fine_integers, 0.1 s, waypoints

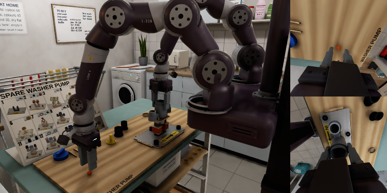R 363 -4 163, 0 0 -100, 100 1 0, 55. L 383 393 58, 0 0 -100, -100 0 0, 36. Base. Camera -159 744 482, 61 -74 -29, -77 -63 -1
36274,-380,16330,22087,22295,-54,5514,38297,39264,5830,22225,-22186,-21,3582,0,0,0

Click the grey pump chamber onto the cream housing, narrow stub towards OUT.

36286,-401,15394,22020,22413,-60,3971,38257,39222,3279,22260,-22201,62,3582,-12,3,1
